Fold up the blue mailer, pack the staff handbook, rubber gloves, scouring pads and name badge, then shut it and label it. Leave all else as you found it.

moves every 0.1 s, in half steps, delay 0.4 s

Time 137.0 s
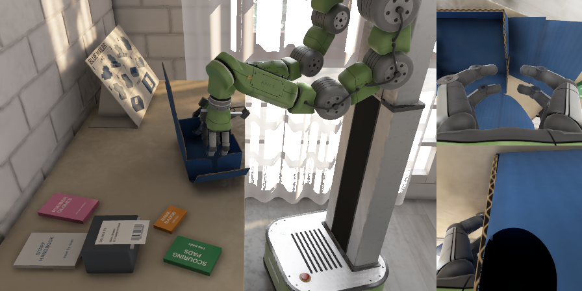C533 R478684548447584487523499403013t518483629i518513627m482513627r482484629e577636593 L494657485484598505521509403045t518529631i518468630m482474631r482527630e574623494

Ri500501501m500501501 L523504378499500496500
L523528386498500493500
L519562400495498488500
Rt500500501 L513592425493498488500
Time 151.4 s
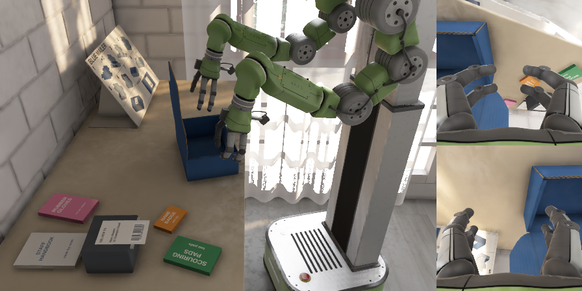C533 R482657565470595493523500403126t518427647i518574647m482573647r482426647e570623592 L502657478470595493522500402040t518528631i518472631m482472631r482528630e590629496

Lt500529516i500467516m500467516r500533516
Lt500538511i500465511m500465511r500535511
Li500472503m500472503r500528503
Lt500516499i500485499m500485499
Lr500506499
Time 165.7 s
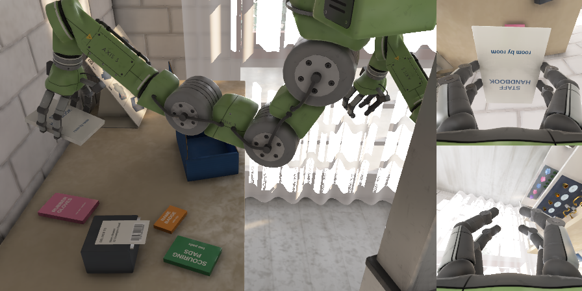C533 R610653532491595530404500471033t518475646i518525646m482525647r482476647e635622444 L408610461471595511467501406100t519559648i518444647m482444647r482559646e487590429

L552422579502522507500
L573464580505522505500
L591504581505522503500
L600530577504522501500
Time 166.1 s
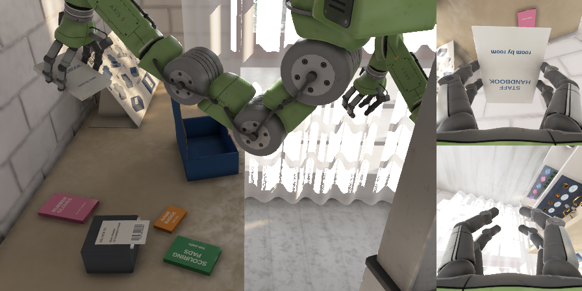C533 R610653532491595530404500471033t518475646i518525646m482525647r482476647e635622444 L415586479467593518451500413100t519559648i518444647m482444647r482559646e488576436

L601538573502522500500
L599544573500522498500
L599542573500522498500
L601536575501522496500
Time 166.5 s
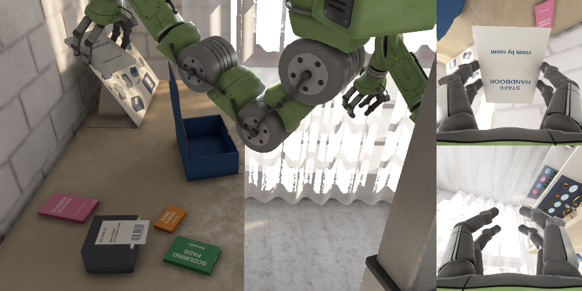C533 R610653532491595530404500471033t518475646i518525646m482525647r482476647e635622444 L433587497468591526437500422100t519559648i518444647m482444647r482559646e497578442

L603522575499522496500
L603504575497522495500
L603488575498522493500
L602474577496524493500
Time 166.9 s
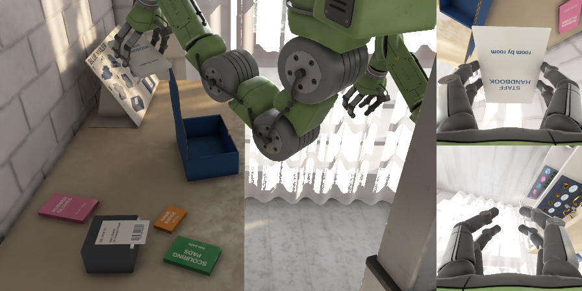C533 R610653532491595530404500471033t518475646i518525646m482525647r482476647e635622444 L454596513474592530426501433100t519559648i518444647m482444647r482559646e508586446

L602468577493522494500
L603468575493522494500
L598484568493522494500
L571534537491522496500
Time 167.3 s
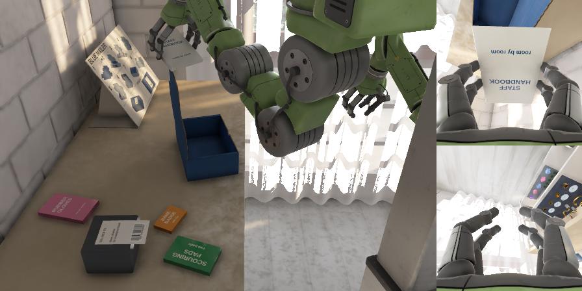C533 R610653532491595530404500471033t518475646i518525646m482525647r482476647e635622444 L475593530482594531416502446100t519559648i518444647m482444647r482559646e515581454

Re500498502 L539586502488522499500e513558505
L511618474487522501500
L495622462488520499500
L488622456486518499500
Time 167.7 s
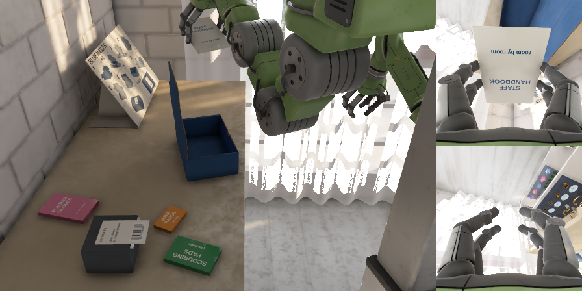C533 R610654532491595530404500471033t518475646i518525646m482525647r482476647e635622444 L492593542489596527409502458100t519559648i518444647m482444647r482559646e522574463

L490624456484518498500
L492622459483512496500
L494624459483506496500
L493622461484502496500
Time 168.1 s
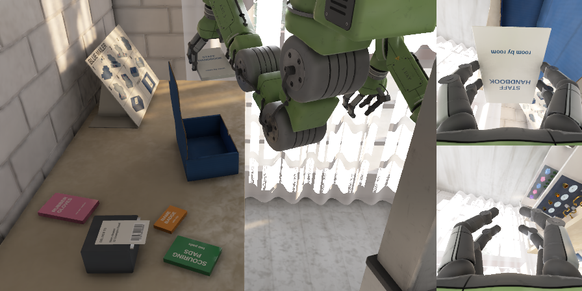C533 R610653532491595530404500471033t518475646i518525646m482525647r482476647e635622444 L492622534493598517404498473100t519559648i518444647m482444647r482559646e522591458

L491618461485500494500
L492596467489500495500
Re500498502 L496568474493500496500e498536493
L500534485496500499500
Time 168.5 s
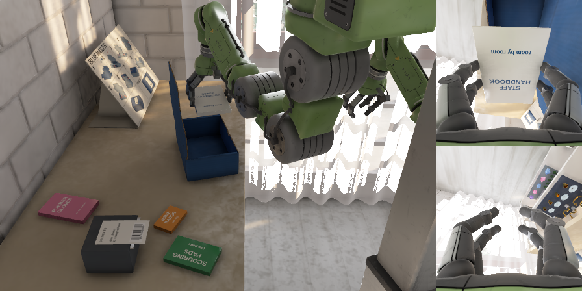C533 R610653532491595530404500471033t518475646i518525646m482525647r482476647e635622444 L491646527497600507402498478100t519559648i518444647m482444647r482559646e522605454

Lt500490501i500520501r500475501
hold
L502496499
hold
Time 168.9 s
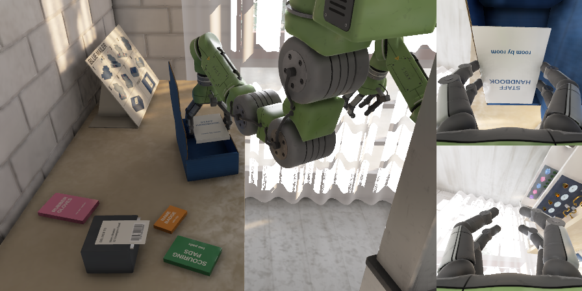C533 R610653532491595530404500471033t518475646i518525646m482525647r482476647e635622444 L490662521500600500402500478100t519559648i518444647m482444647r482559646e522612452

L500498498
Re501488496 L497506497
L489522495
L485542494
L485562492
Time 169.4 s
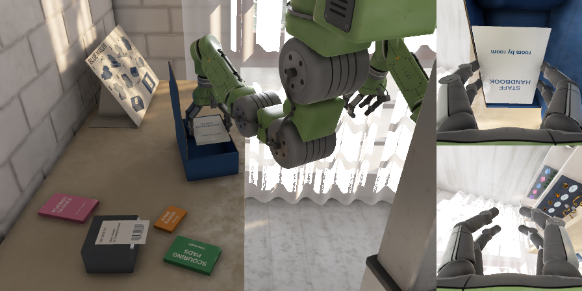C533 R610653532491595530404500471033t518475646i518525646m482525647r482476647e635622444 L490662521500600500402500478100t519560648i518444647m482444647r482559646e522612452

L491570496500500500500
L495572497
L497560497
L501542496
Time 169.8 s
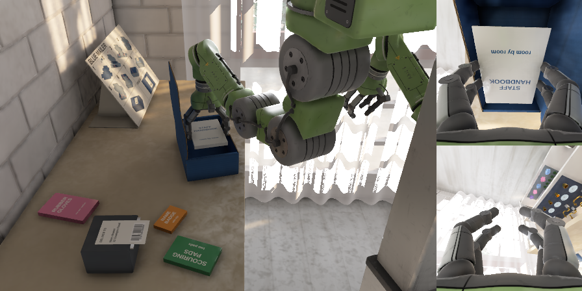C533 R610654532491595530404500471033t518475646i518525646m482525647r482476647e635620443 L487668521500600500402500478100t519559648i518444647m482444647r482559646e521615451

L502518499
L502506499
hold
hold
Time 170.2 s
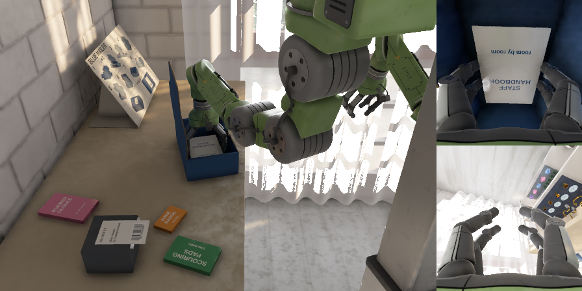C533 R610653532491595530404500471033t518475646i518525646m482525647r482476647e635620443 L486683520500600499402500478100t519559648i518444647m482444647r482559646e520619451

hold
L500500498t500495501i500510501m500511501r500487502
L500502498t500501500i500500501m500500501r500500501
L502500499i500499500m500499500r500501500
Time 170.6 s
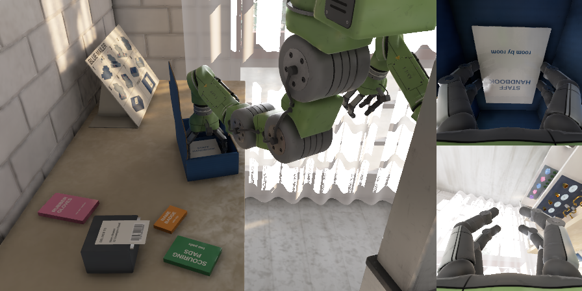C533 R610653532491595530404500471033t518475646i518525646m482525647r482476647e635620443 L486684520500600500402500478100t519560648i518443647m482444647r482559646e520620451

L502496499t500501500i500499500m500499500r500501500
L500488498t500502500i500498500m500498500r500501500
L500470498t500502500i500497500m500497500r500502500
L504426499t500503500i500496500m500496500r500503500
L508388502m500496500r500502500
L508372517504500501500t500500499i500497500
L510374535506500501500
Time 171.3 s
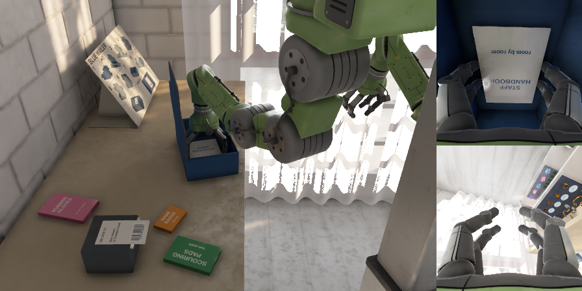C533 R610653532491595530404500471033t518475646i518525646m482525647r482476647e635620443 L486683520500600500402500478106t519563647i518441647m482441647r482562646e520619451

L507380555509500504500
L503386569513498505500
L502388573515494506500
L504386573516490504500
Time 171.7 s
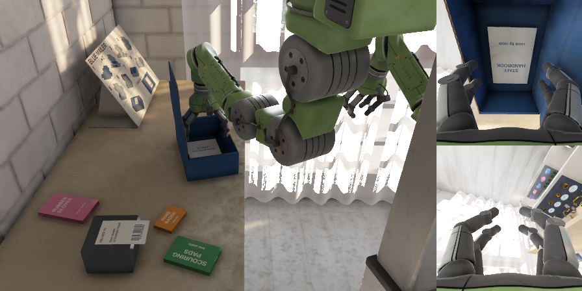C533 R610653532491595530404500471033t518475646i518525646m482525647r482476647e635620443 L487657524499600503402499478111t519564647i518437647m482437647r482564646e520609454

L503386571516486504500
L503386569517484504500
L503386569517484504500
L498388564518484502500e496424542
